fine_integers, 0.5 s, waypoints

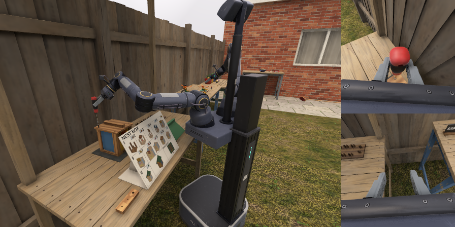R 516 -431 368, 70 33 -64, 43 -90 0, 50. L 457 695 347, 16 75 -64, 98 -20 1, 32. Base. Camera -582 916 641, 74 -58 -35, -62 -79 0
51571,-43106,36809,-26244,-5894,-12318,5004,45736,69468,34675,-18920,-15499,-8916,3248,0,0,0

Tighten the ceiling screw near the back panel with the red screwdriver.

51607,-43096,36813,-26347,-5838,-12301,5004,45797,69424,34390,-20773,-13852,-9649,0,-9,0,-6
